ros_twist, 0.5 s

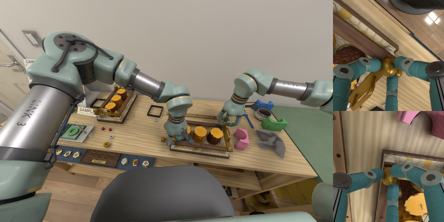R 455 -339 94, 0 0 -100, -83 55 0, 20, tips 0 -17 145, 17 2 145, -12 16 147. L 373 -61 91, -1 0 -100, -84 54 1, 23, tips 0 18 145, 13 -14 146, -21 -5 146. Base. Head -4 45. Camera 106 -8 551, 70 -4 -71, -6 -100 0

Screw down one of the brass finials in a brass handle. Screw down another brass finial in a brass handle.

right_twist: {linear: {x: 0.000, y: 0.000, z: 0.000}, angular: {x: 0.00, y: 0.00, z: 0.00}}
right_gripper: {position: 0.027}
right_thumb: {thumb_x: 0.000, thumb_y: -0.002, thumb_z: -0.002}
right_index: {index_x: 0.006, index_y: 0.005, index_z: -0.001}
right_middle: {middle_x: -0.005, middle_y: 0.004, middle_z: 0.000}
left_twist: {linear: {x: 0.000, y: 0.000, z: 0.000}, angular: {x: 0.00, y: 0.00, z: 0.00}}
left_gripper: {position: 0.027}
left_thumb: {thumb_x: 0.000, thumb_y: 0.003, thumb_z: 0.000}
left_index: {index_x: 0.005, index_y: -0.003, index_z: 0.001}
left_middle: {middle_x: -0.004, middle_y: -0.002, middle_z: 0.000}
cmd_vel: {linear: {x: 0.000, y: 0.000}, angular: {z: 0.000}}
head: {pan: 0.00, tilt: 0.00}
